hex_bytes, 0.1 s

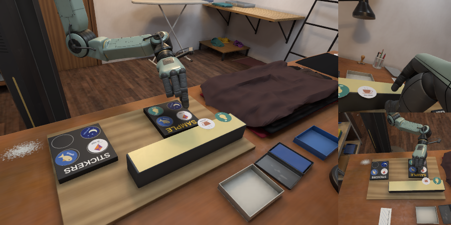R 69 336 534, 31 80 -51, -5 -52 -85, 12, tips 19 34 148, 20 78 150, 8 53 89, -13 48 80. Base. Camera 457, 3 58 82, 100 -6 0

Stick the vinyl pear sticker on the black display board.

8CF7AD81475984C88BE55800800800800800800800800800800800800800800800
